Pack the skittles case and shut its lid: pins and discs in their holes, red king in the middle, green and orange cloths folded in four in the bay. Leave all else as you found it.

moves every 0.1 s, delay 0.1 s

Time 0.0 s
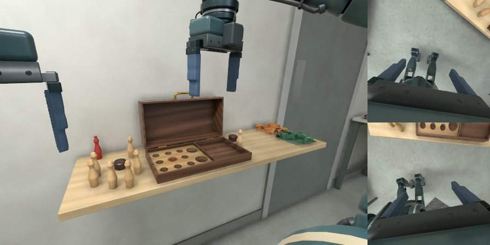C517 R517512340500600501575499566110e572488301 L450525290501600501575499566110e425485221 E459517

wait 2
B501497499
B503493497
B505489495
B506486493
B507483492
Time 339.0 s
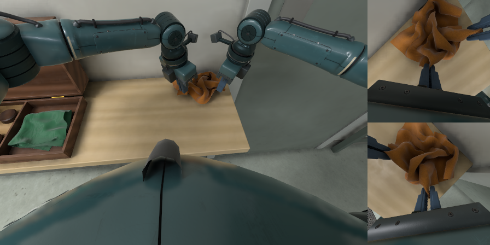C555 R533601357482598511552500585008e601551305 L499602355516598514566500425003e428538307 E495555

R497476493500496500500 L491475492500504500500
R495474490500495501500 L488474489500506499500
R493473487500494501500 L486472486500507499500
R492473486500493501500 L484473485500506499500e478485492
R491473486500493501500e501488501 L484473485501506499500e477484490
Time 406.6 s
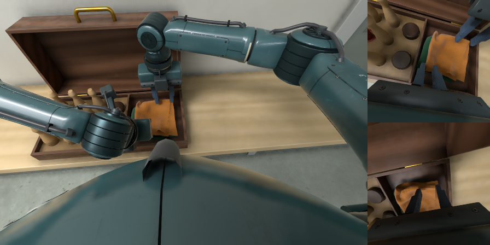C555 R486604342500600500599500511036e556549318 L466605316492581558599501512018e400538295 E495555

R500513500 L500509501
R500512501e499501500 L500508501
R500510500e499501500 L500507500
R500507500 L500505500
hold
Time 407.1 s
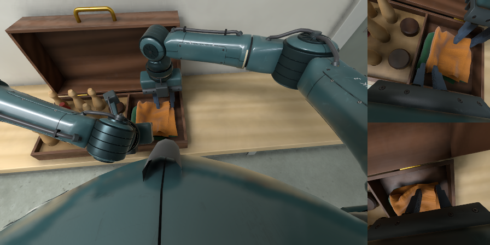C555 R486610342500600500599500511036e556551318 L466609316492581558599501512018e400541295 E495555

L500502500
hold
hold
R500502500 L500503500
R500503500 L500504500
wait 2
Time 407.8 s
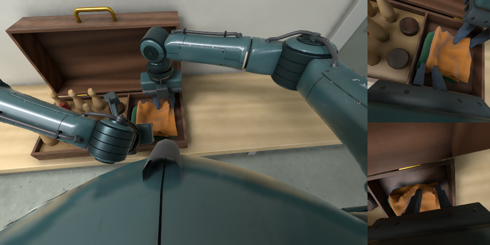C555 R486610343500600501599500511036e556551318 L466609316492581558599500512018e400541296 E495555

R500501501 L499501500e500495501
R500495501e500494500 L499495500e501491501
R500487500e500487500 L500487500e500486500
R499477500e500479500 L500478500e500480500
R500473500e500476500 L500474500e499475499
R500474500e500476500 L500475500e499475500
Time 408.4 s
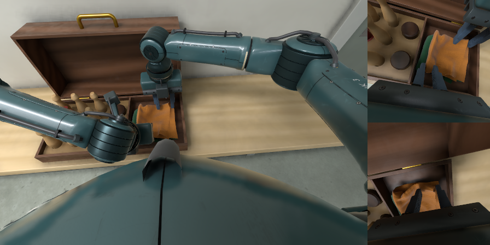C555 R486609343500600500599500511036e556550318 L466608316492581558599501512018e400539295 E495555

R500477500e500477500 L500477500e500476500
R500479500e500478500 L500478500e500477500
R500479500e500478500 L500478500e500478500
R500478500e500478500 L500478500e499478500
R500479500e500478500 L500480500e500479500
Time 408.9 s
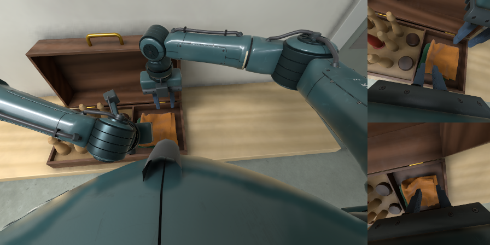C555 R486609342500600500599500511036e556550318 L466608316492581558599501512018e400539295 E495555

R500485500e499481499 L500485500e501482500
R500493500 L500493500e501489501
Le499498500
hold
hold
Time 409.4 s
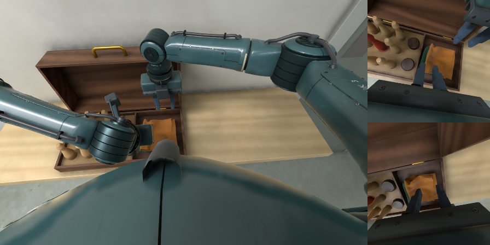C555 R486611342500600500599500511036e556552318 L466610316492581558599501512018e400541295 E495555

hold
hold
R500500500 B492502500
B477505500
B461508500
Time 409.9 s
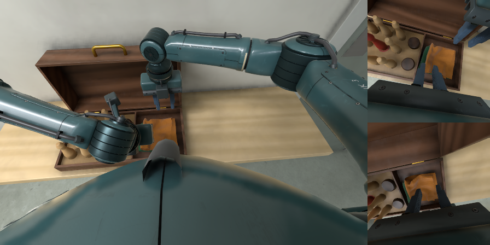C556 R486611342500600500599500511036e556552316 L466610316492582557599501512018e400541294 E495555

B452509500
B452509500
B460508500
B476505500
hold
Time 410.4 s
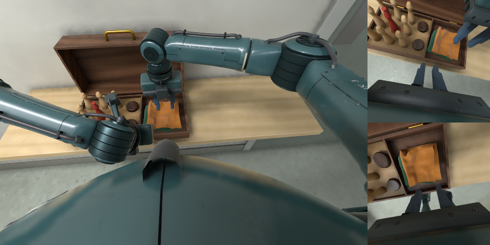C555 R486611343500600501599500511036e556552319 L466610317492581558599501512018e401541297 E495555

hold
hold
hold
hold
hold
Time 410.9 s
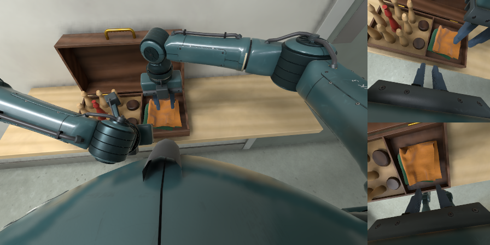C555 R486611343500600501599500511036e556552318 L466610316492581558599501512018e400541296 E495555

hold
hold
hold
R506499500501498500500 L499495504499504500516
R513498500502495501500 L497489509498508500500
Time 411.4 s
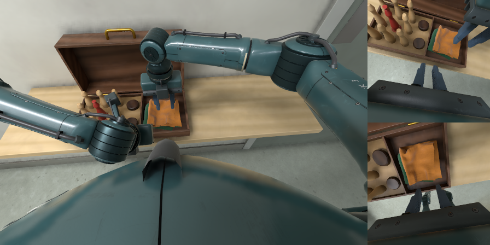C555 R486611342500600501599500512036e557552318 L466609317493582557599501510023e400540295 E495555

R521497500503493501500 L495482514497513501500
R526496500504491502500 L494477517496516502500
R529496500505490502500 L493474519496517501500
R530496500505490502500 L494474519495518501500
R530496499505490501500 L494474519495519501500e483476479
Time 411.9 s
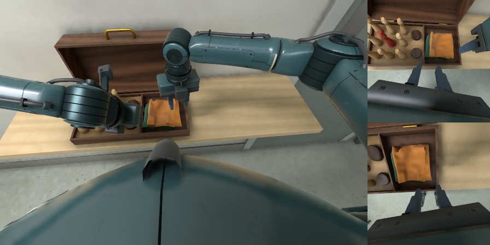C555 R500609342496600509596501527036e573551316 L463597325507585552598502482034e389528285 E495555

R529496499504490501500 L493474519496518501500e489478482
R529496500504489501500 L493474518496518501500
R529496500505489502500 L493475518496518502500
R528497499505490502500 L493476519496518502500
R528499498504490502500e532494485 L493476520496518502500
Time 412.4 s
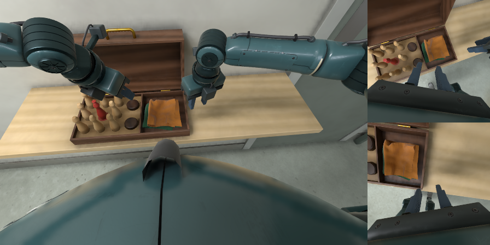C555 R515607342491598517589500545036e591549310 L459584335521589540587502451034e384520278 E495555

R524500497503491502500 L494479519498518504500
R521500497503493503500 L495483517501518506500
R519500497503493503500 L496486517503517508500
R518501497504493503500 L495487518504517509500
R518502496504493503500 L495487518504517509500
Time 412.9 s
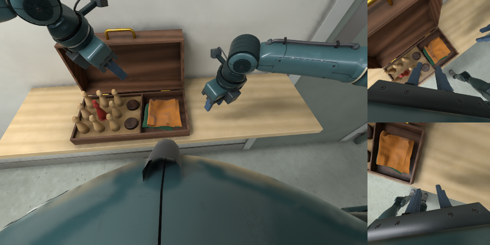C555 R526606341483596522581501558036e605548302 L456575345522591535567511427034e386517279 E495555

R518502495503493503500 L495487519504516508500
R518501495503493503500 L495487519504516508500
R517502496503494503500 L495487519504516508500e509493507
R518502495503494503500 L495487519503517509500
R518502495503493503500 L495487519503517509500
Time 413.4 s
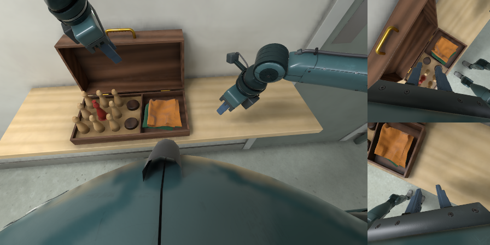C555 R536608338476594525574501567036e616548292 L453568355519592534540525412034e391515283 E495555

R518502495503493503500 L495488519504516508500
R518502495503493503514 L495490519504516508500
R517502495503493503500 L495491520503515507500
R515502495503494503500 L496492522503513506500
R512502495503495503500 L495495524501508504500
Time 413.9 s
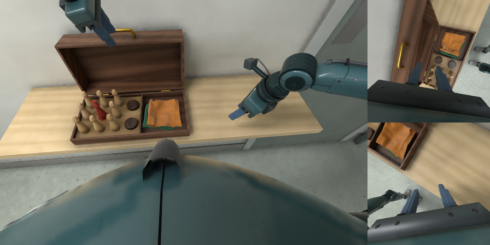C555 R545609336467590527565500576050e624546280 L450563365516592535511534406034e396514288 E495555

R509502494502496503500 L495497526e516500512
R507501495502497503500 L495498527e518499513
R507501495502497502500 L495499528499499500500
R507502494502497502500 L495501529
R507502494501497503500 L495502528499500500500
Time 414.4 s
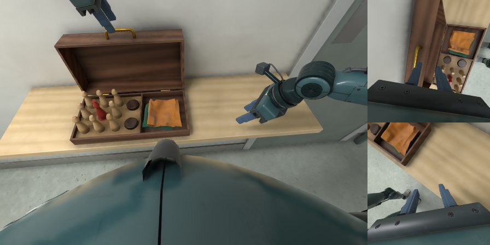C555 R549609333462588529559500580050e628545272 L447562380515593533508532406034e406515295 E495555

R506501495501498503500 L496501522
R504501497501499502500 L497501516
R502501498
R500500500500499500500 L500500503
R500500500
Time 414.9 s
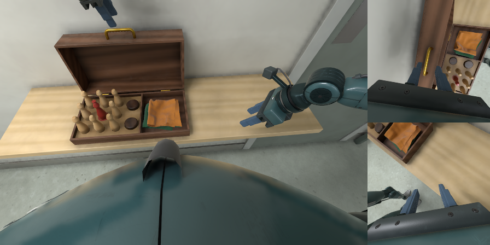C555 R551610331458586529557501582050e630544269 L446562387515593532508531405034e412518299 E495555

hold
L500500500
L500503501
L500505503
L500509504
L501511505
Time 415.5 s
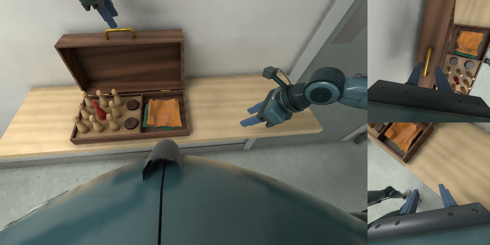C555 R551610331458586529557500582050e630544269 L446564388515593533508532406034e413519300 E495555

L501512505
L501512506
L501512506
L501513506
L501512505
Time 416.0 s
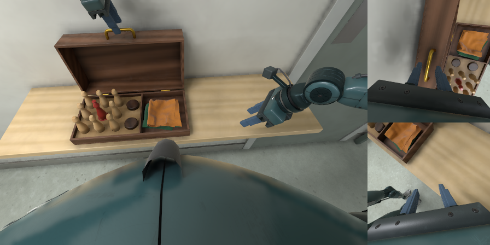C555 R551610331458586529557500582050e630544269 L447571391515593533508532405034e415523302 E495555

L501512505
L500510505
L500507504
hold
hold
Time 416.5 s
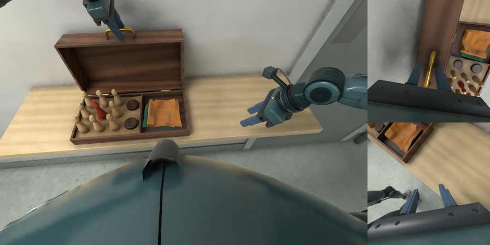C555 R551610331458586529557500582050e630544269 L447575393515593533508532405034e418526303 E495555

L500500500500500499479
hold
hold
hold
hold
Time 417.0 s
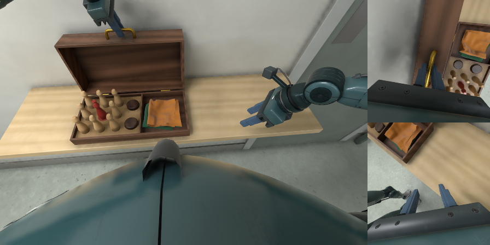C555 R551610331458586529557500582050e630544269 L447575393516593532508532405014e417526303 E495555

hold
L500499497
L501499492501500501500e489492494
L501498487502500501500
L501498483503500500500
L501499481503500500500
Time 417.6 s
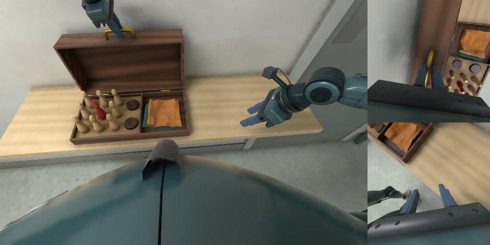C555 R551610331458586529557501582050e630544269 L447574388515592535508535407014e410523300 E495555

L501499480502500500500
L501500481502500500500
L501501481502500500500
L501502481502500501500
L501502482503500501500
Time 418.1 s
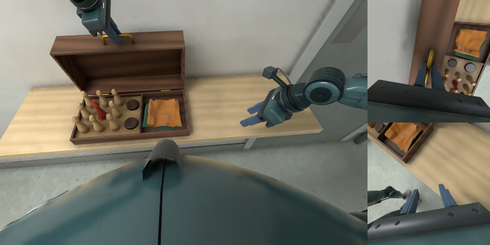C555 R551610331458586529557500582050e630544269 L448574378515590540508539408014e401520294 E495555

L501502482503500500500e487494489
L501502482502501500500
L502503482502501500500
L502504482503500500500
L501505482503500500500
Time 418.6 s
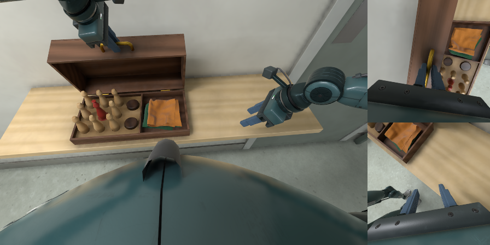C555 R551609331458586529557500582050e630544269 L449575369515588545508544411013e394518288 E495555

L501505482503500500500
L501505483502500500500
L501505483502500501500
L501506483503500501500
L501507483503500500500
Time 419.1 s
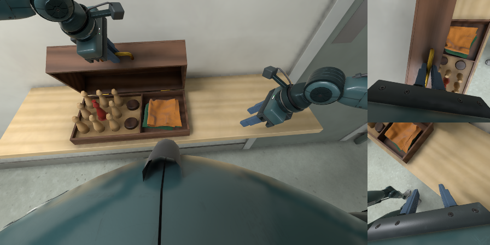C555 R551609331458586529557500582050e630544269 L450578360514586550507549413013e388519283 E495555

L502507484503500500500e493498492
L502508484503500500500
L502508484503500500500
L501509484502500500500
L501510484502500500500
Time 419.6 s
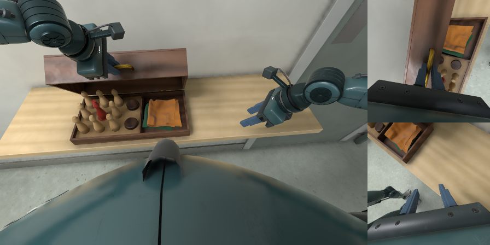C555 R551610331458586529557500582050e630544269 L451582351514583554507554416013e385520279 E495555

L501510485503500501500
L501510485503500501500
L501510486503500500500
L501511486504500500500
L501511487504500500500
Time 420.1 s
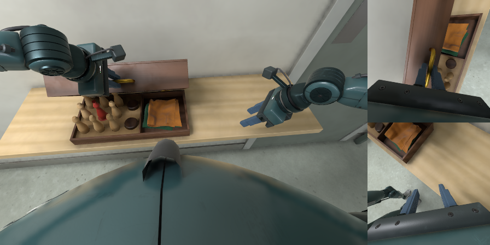C555 R551610331458586529557500582050e630544269 L451587343513580559507559419013e382524276 E495555

L501509489504500500500
L500507493503500500500
hold
L500501499
hold
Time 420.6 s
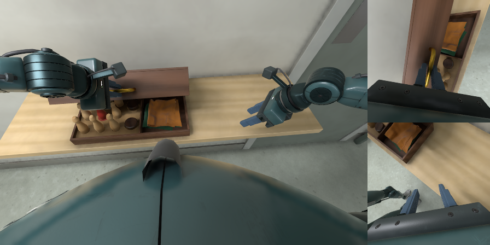C555 R551610331458586529557500582050e630544269 L452590340513577562507562422013e380527275 E495555

hold
L501502498501500500500
L501505495503500500500
L501509492504500501500
L501511490505500501500
L501513489505500500500
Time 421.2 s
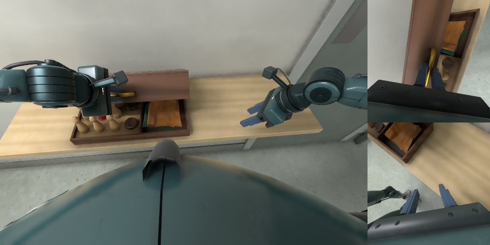C555 R551610331458586529557500582050e630544269 L452594337512574566506566425013e380530275 E495555

L501513490505500500500
L501513490505500501500
L502513490506501501500
L501513491506500500500e500511501
L501514491505500500500e501513500
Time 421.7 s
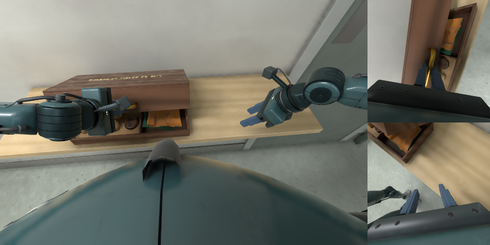C555 R551610331458586529557500582050e630544269 L453601331512567573506573432013e379537274 E495555

L501514492505500500500e500514500
L501514492505500500500
L501515493506500501500
L501514493506500501500
L501514493505500500500
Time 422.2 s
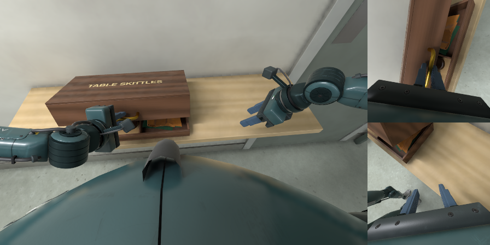C555 R551610331458586529557500582050e630544269 L453609327511559580505580440014e380546274 E495555

L501513494505500500500
L500512496505500500500
L500509497504500500500
L500507498503500501500
L500508498502500501500
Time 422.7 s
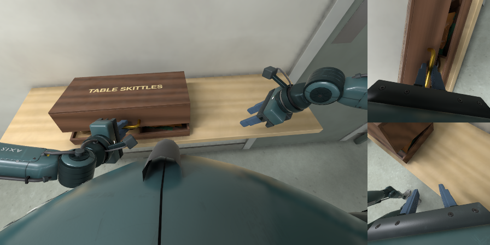C555 R551610331458586529557500582050e630544269 L453614325511553584504584446014e381552274 E495555

L501508497503500500500
L501507498503500500500
L501507498503500500500e500512495
L500507498503500500500e499513493
L500508498503500500500e500511495
